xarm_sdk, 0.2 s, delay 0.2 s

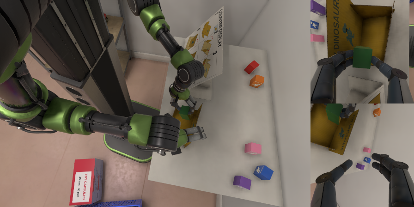R 354 -121 254, 63 44 -64, 52 37 77, 45, tips 0 -32 145, 12 30 147, -12 30 147. L 302 31 115, 44 -22 -87, -89 1 -45, 37, tips 0 27 145, 12 -27 146, -12 -27 146. Base. Camera 255 -287 844, -12 37 -92, 94 35 2
right.set_servo_cartesian([353.9, -120.7, 254.3, 129.9, 0.1, 125.4])
right.set_gripper_position(304)
right.move_thumb(0.0, -31.8, 145.4)
right.move_index(11.5, 30.4, 146.9)
right.move_middle(-11.5, 30.3, 146.9)
left.set_servo_cartesian([302.3, 31.3, 115.2, -152.5, -11.1, -96.6])
left.set_gripper_position(248)
left.move_thumb(0.0, 27.0, 144.6)
left.move_index(11.5, -26.9, 146.2)
left.move_middle(-11.5, -26.8, 146.2)
base.move(0.0, 0.0, 0.0)

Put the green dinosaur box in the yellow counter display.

right.set_gripper_position(306)
right.move_thumb(0.0, -31.5, 145.3)
right.move_index(11.5, 30.1, 146.8)
right.move_middle(-11.5, 30.0, 146.8)
left.set_servo_cartesian([314.0, 31.7, 72.4, -152.4, -11.0, -96.6])
left.set_gripper_position(148)
left.move_thumb(0.0, 18.5, 142.4)
left.move_index(11.5, -19.2, 144.4)
left.move_middle(-11.5, -19.2, 144.4)
base.move(0.0, -0.2, 0.0)
